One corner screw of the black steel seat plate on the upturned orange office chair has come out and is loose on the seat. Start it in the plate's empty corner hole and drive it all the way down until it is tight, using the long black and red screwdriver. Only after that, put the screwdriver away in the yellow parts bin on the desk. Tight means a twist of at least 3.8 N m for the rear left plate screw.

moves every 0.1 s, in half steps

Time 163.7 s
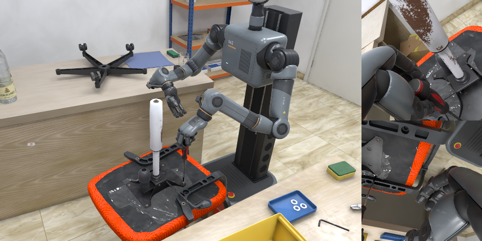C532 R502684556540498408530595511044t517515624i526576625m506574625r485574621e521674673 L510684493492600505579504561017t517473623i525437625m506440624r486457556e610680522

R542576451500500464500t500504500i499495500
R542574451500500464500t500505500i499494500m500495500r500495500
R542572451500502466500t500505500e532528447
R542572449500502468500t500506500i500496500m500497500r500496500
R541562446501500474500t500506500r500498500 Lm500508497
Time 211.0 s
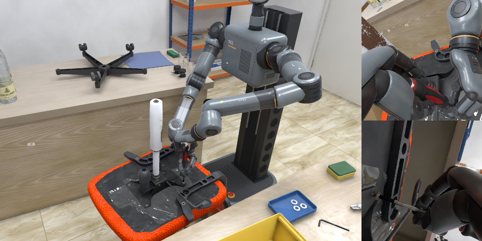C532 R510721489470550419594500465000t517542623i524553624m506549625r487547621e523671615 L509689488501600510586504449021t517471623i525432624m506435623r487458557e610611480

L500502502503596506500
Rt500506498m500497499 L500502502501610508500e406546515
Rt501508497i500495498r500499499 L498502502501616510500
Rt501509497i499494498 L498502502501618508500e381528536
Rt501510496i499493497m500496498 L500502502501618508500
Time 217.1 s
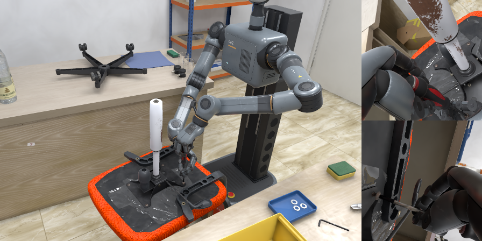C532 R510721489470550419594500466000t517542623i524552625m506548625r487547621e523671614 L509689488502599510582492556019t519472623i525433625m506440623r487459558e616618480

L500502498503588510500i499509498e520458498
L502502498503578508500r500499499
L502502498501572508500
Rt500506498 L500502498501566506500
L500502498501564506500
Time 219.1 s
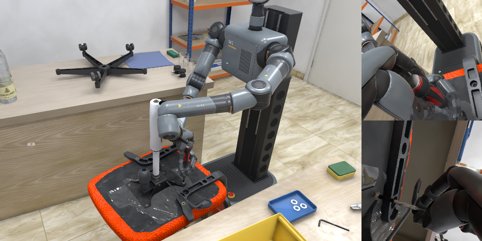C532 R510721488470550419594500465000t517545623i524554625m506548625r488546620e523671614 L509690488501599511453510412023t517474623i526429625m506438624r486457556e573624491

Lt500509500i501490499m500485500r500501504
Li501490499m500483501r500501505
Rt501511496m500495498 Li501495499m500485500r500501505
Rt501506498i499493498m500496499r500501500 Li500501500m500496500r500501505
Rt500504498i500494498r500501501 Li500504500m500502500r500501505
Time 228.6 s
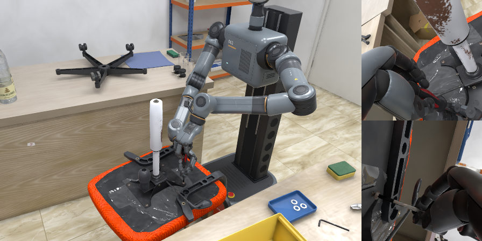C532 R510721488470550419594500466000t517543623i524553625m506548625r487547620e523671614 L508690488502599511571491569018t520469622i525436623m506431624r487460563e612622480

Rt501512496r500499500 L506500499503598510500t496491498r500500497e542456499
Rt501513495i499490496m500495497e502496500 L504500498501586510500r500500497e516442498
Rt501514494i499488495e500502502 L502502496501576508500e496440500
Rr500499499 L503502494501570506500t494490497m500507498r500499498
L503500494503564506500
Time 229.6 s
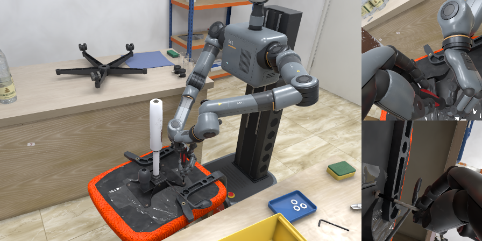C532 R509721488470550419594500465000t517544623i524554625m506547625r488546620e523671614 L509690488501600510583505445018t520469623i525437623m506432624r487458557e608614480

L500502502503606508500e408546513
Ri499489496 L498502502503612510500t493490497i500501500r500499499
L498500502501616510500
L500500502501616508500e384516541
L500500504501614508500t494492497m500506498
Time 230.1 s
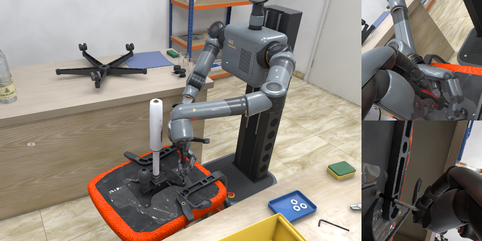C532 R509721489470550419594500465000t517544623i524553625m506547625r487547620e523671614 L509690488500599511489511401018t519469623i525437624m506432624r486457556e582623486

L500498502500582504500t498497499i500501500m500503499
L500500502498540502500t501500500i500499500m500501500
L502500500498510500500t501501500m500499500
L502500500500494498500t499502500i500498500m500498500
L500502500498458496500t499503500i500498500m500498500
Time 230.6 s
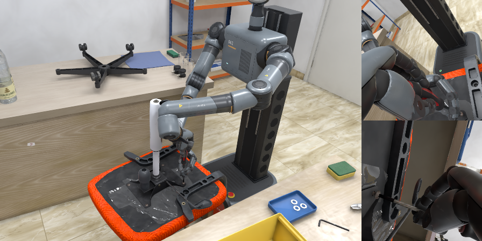C532 R510721489470550419594500465000t517544623i524553625m506547625r487547620e522672615 L509690488501599511456510411022t520471623i525435624m506430624r486457556e574624490

L498502500497414492500t499506500i500496500m500496500r500500501e568492466
L500500500499392490500t498511500i501489500m500491500r500501505
L502498500499386490500i501487500m500490500r500503506e605476460
Rt501512495i499490496r500501500 L502498500499384490500i501488500m500494500r500502507
Rt501507497i499493497m500497498r500501501 L500498502499384492500i500497500m500501500r500501505
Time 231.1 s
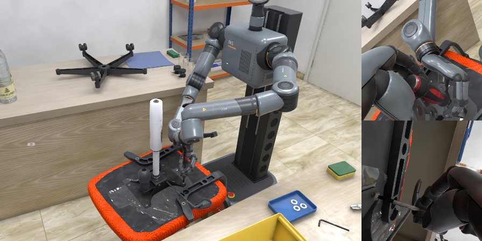C532 R510722488470550419594500466000t517544623i524553625m506547625r487547620e522672615 L509690487503600509547507412045t518482623i526421624m506419624r487460562e597619481

Rt501505498i500494498m500498499r500502501 L500498502501396494500t499501500i500502500m500504500r500500504
L500498502500412496500e559452495
L500498500499422494500
L500498502498430496500r500500501e528456501
L500498504500436496500i500501501
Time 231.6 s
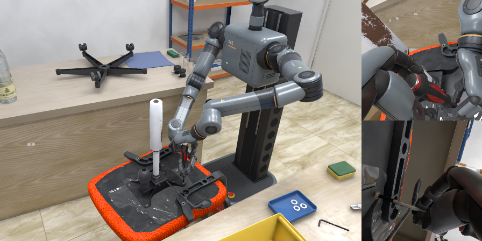C532 R510721489470550419594500466000t517543623i524553625m506548625r487549621e523671615 L509690488503599510596500473043t517483623i526423624m506423624r487460566e612608480

L500498504500440496500
L500500504498442496500e520520500
Re498504504 L500502504498434496500e526552501
L500500502499422494500e514566502
L498498502499412494500t500498501i500502500m500502501
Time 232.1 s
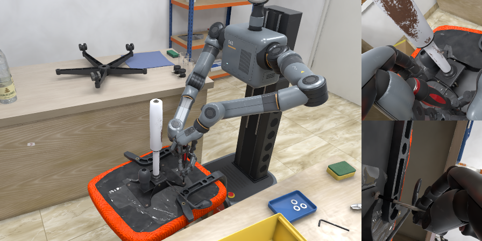C532 R510721489470550419594500465000t517543623i524553625m506548625r487549621e522671615 L509690488502599511594494534043t517483623i526424625m506423624r487460567e617615480

L498500502497400492500t500496500i500503499m500501500
L498500502497390490500t500498500i500503499m500502500
L498498502497386490500t500498500i500502500
L498498502497396490500t501493499i500503500m500504499r500500498e412536514
L498498502497438492500t501487498i500506500m500506499r500500497
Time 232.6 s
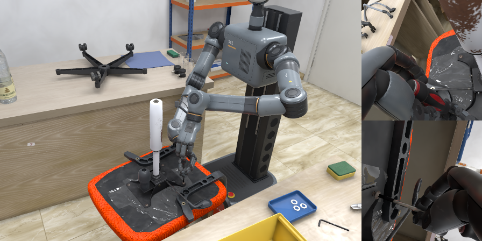C532 R510721489470550419594500465000t517542623i524553625m506547625r487549621e522671615 L508690488500599511524489597036t517480623i526427624m506426624r487460566e602627482

Lt501485497i499507499m500507498r500500497
Rt501508498i499493498m500497499 L502500500498496498500t501488498i499507499m500506499r500500497
Rt501510497i499493497m500497498r500499500 Lt500507501i500496500m500497501r500500503
Rt501512496i499491496m500496498 Lt500509502
Rt501514495 Lt501510501i500496500
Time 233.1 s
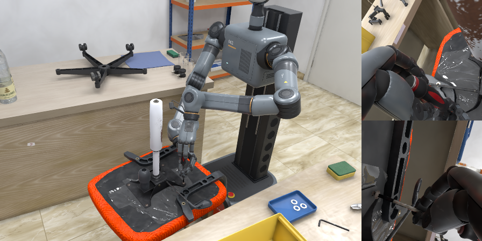C532 R510721488470550419594500466000t517542623i524552625m506547624r487548621e523671614 L508690488501599510514490599031t516477623i526429624m506429624r487460566e599627482

Rt501515494i499490496m500496498r500499499 Lt501506501i500499501r500500501
Rt501509496i499493497m500497498r500499500 Lt500501500
Rt501505498i500494498m500498499 L500500502t500498500i500501500
Rr500501500
Rr500499500 Lt500498500
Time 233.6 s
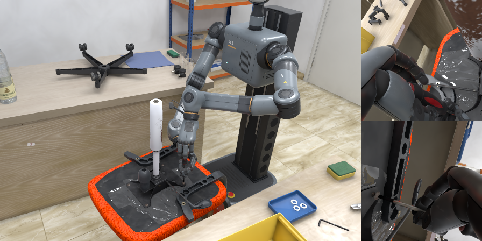C532 R510721489470550419594500466000t517543623i524553625m506547625r487547621e523671615 L508690488501599510514490599036t517481624i526428625m506428624r487460567e598628482

Rr500499500
Rt500506498r500501500 Lt500498499
Rr500499500 L500500500500502500500t500493499i499506500m500505500
Rr500500501 L502500502500504500500t500488500i499511500m500511500
Rr500501500 L504500502500506500500t500489500i499511500m500511500
Rt500507498r500500499 L504500502500512502500t500500499i500498500m500498500
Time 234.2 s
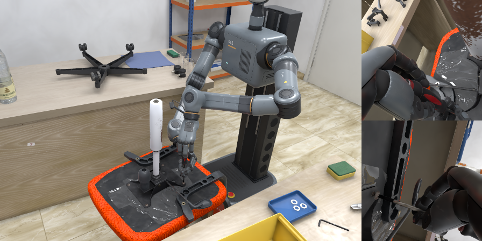C532 R510721488470550419594500466000t517543623i524553625m506547625r487547621e523671615 L509690488501599510517490598022t517474624i525435625m506434625r487460567e599627482

Rt500506498 L502502500502540504500t501494497i500498498m500498498r500500497
L500504498503578506500t501487496i500501498m500501497
Rr500501501 L502500498503604510500i500505498m500504498r500500497e582458489
Rt501508497i499493497m500497498 L504498498503612512500t499489497i499507499m500507498r500500497
Rt501509497i499492497 L502498498501604512500m500508498r500500497
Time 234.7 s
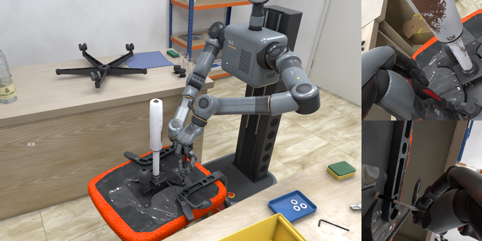C532 R510721488470550419594500465000t517543623i524553625m506547625r487548621e522671615 L509690489502599511577492563021t521471623i525433624m506432624r487460563e615620480

Rt501511496i499491497m500496498r500499499 L500498498501590510500t496490497r500500497e530458500
Rt501513495i499490496m500496498r500498499 L500500496501582508500r500500497
Rt501514495i499489496m500495498 L500500496501576508500t495489497m500506498
L500500496501570508500r500499497
L500500496501566506500
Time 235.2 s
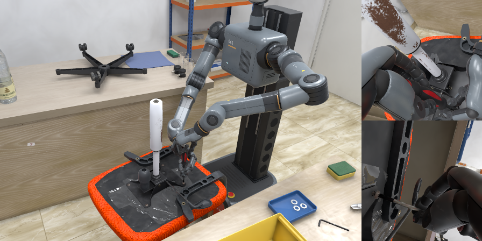C532 R510721488470550419594500465000t517544623i524554626m506547625r488546620e523671614 L509690488501600510600499494021t520471623i525434624m506433624r487459559e617611480

Ri499488495 L500500498501566506500e470502497
L500500500501572506500t494489497r500499499
L500498502503578506500
L498500502503586506500e441536503
L498500502501600508500
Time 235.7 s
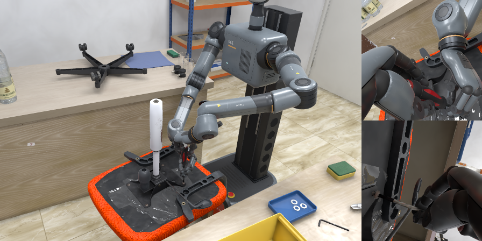C532 R510721488470550419594500465000t517544623i524553625m506547625r488546620e523671614 L509690488501599510573506432021t519472623i525434624m506434623r487458557e607617480

L498500502501610508500
L498500502503616508500
L498500502503616508500e385518539
L500498502501616510500
L500498502499600508500t497493498i500504499m500503499
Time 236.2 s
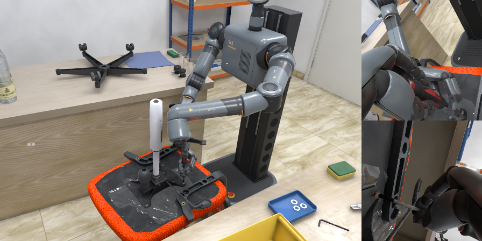C532 R510722489470550419594500465000t517544623i524553625m506547625r488546620e522672615 L509690488500599511479510403021t518472623i525434624m506434623r487458557e580624487

L500498502500560504500t500499500i500501500m500501500
L500498502500524500500t500501500i500499500m500499500
L502498500500504498500t500502500i500499500m500498500
L500500500498478498500t499502500i500499500m500498500
Rt501510496i499491497m500497498 L498500500497434494500t499502500i500498500m500497500e549494474
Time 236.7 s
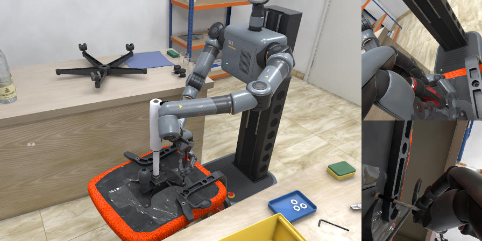C532 R510722489470550419594500465000t517544623i524553625m506547625r488546620e522672615 L509690488501599510460510409026t519474623i526431625m506431624r487458557e575625490

Rt500505498i499494498m500498498r500501501 L500500500499400490500t499508500i501493499m500492500r500501503
Rt501507497i499493497 L502500498499386490500t499508500i501492499m500490500r500501505e604484458
Rt500506498i499494498 L502500500499384492500t499507500i501494500m500493501r500502506
L500498502499384492500m500498501r500501506
L498496502501390492500i500500501r500501505e597456483
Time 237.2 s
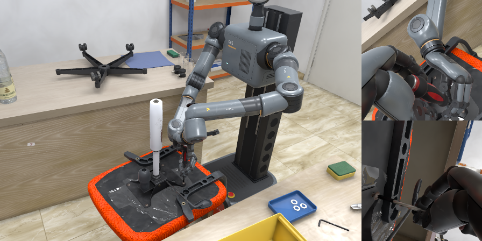C532 R510721488470550419594500466000t517543623i524553625m506548624r487547621e522671615 L509690488502600509548507412043t518482623i526423624m506422624r487460562e601620481

L500498502501408494500r500500503
L500498500499420494500m500501500e547450497
L500498500498426496500
L500498502498432496500
L500500504500438496500
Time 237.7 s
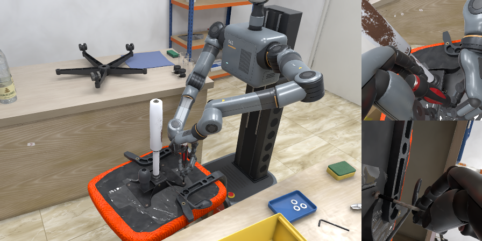C532 R510721489470550419594500466000t517543623i524553626m506548624r487547621e523671615 L509690488503599510598500479043t517483623i526423625m506423625r487460566e613608480

L499500506500440496500e520510500
Re500500500 L499500506498436496500e524540501
Re500502500 L500500504499424494500e520566502
L498500502499414494500t499499501i500502500m500502500
L498500500497402492500t500497500i500503499
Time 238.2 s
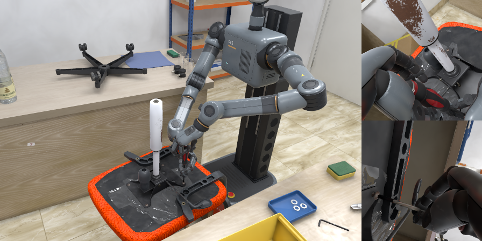C532 R510721489470550419594500466000t517543623i524553626m506548624r487547621e523671615 L509690488502599511590493544042t517483623i526424625m506423625r487460566e617618480

L496498502497390490500t500499500i500502500m500501500
L498500502497384490500t500499500i500501500
L498498502495388489500t500495500i500503500m500503500
L500500502497424492500t501488498i500506499m500506498r500500497
L500498504499468494500t501484497i499508499m500508498e467506506
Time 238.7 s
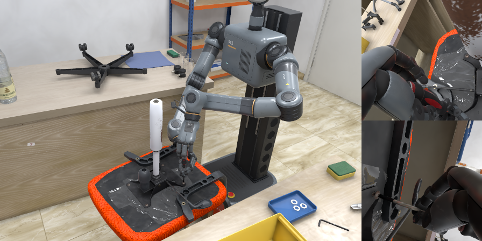C532 R510721489470550419594500465000t517543623i524553626m506547624r487547621e523671615 L508690488500599511517490598032t517477623i526428624m506427624r487460566e600631483

Lt500501500i500499500m500500501r500500501
Rt501508497i499492497m500497499 Lt499507501
Rt501509497r500499499 Lt499509501m500497501
Rt500506498i499494498 Lt500504501
L500502500t500496500i500504500m500505499
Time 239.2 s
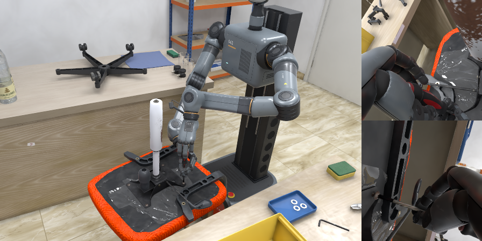C532 R510721489470550419594500466000t517543623i524553625m506547625r488546620e523671615 L508690488501599510514489598035t516480623i526428624m506428625r487460566e599630483

Rr500501500 L502502498500502500500t500488500i499510500m500511500
L502500496500506502500t500488500i499511500m500511500
Ri499493497 L500500498500510502500t500498500i500498500m500498500
Rt501508497i499492497 L500502500500528502500t501494498i500497499m500500498r500500498
Rt501510496i499491496m500497498 L502502500501566506500t501487496i500500499m500503497r500500497
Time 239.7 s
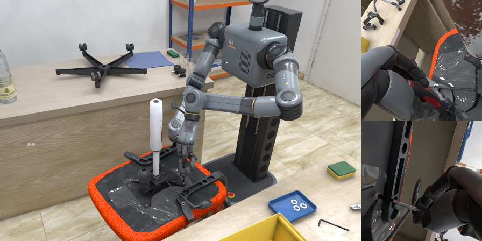C532 R510721488470550419594500465000t517543623i524553625m506547625r487547620e523671614 L508690488501599510525490596025t517474624i525433624m506432625r487460566e602629482

Rt501511496m500496498 L504502500503598508500i500504498m500506497
Rt501513495i499489496 L506500501501612510500t500487497i499507499m500509498r500500497e580452491
Rt501514495 L504500500501610512500t498488497m500509497r500500497
L500500500503600512500t495489497e536450498
Ri499488495m500495497e500500502 L500500500503592510500i500504499r500500497e508434497
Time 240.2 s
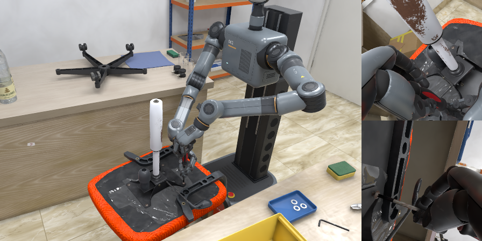C532 R510721488470550419594500465000t517545623i524554626m506547625r487547620e523671614 L509690489502599510593495536019t521471623i525436624m506434624r487460561e618618480

Re497506506 L502500496503582508500e488434497
L503500494501570508500
L500500496501564506500t493488496i500503499m500507498r500499498
L500500498501564506500e470500498
L500500500501570506500
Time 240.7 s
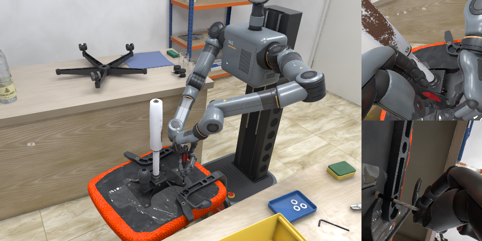C532 R510721488470550419594500465000t517545623i524554625m506547625r487547620e523671614 L509690488501599510596502471019t521471623i525436624m506434624r487459558e613609480

L498498502501578506500t492488496r500499499
L500498502503584506500
L500500502503598508500e425544507
Re500500502 L500500502501610510500
L498498502501614508500
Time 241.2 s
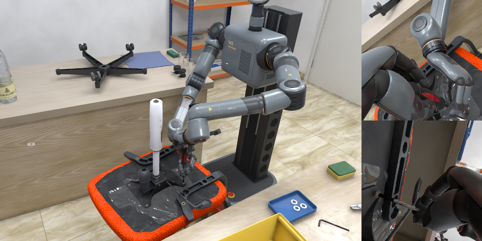C532 R509721488470550419594500465000t517544623i524553625m506547625r487547620e522672615 L509690488500600510543509410019t519471623i525436624m506433624r487458557e597619481

L498498500501616508500
L498498500501616508500
L498498502499604508500t495493498i500502500m500505499r500499499
L498498504500564504500t499498500i500501500m500501500r500500499e442498529
Ri499489496 L500498502498526500500t500501500i500499500m500499500r500501500
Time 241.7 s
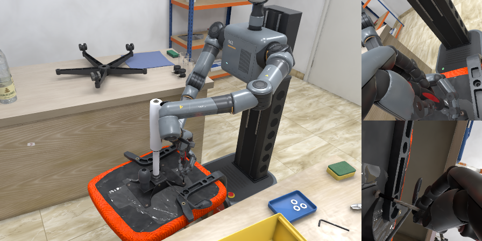C532 R509721489470550419594500465000t517544623i524553625m506547625r487547620e523671615 L509690488501599511456510411020t519471623i525436624m506433624r486457557e574623490

L502498498498504500500t500501500i500499500m500499500r500501501
L502498498498482498500t499502500i500498500m500498500
L500500500499440494500t499502500i500498500m500498500
L500500502499404492500t498508500i501492500m500493500r500500502e581490459
L500500500499388492500t498510500i501489500m500491500r500501505
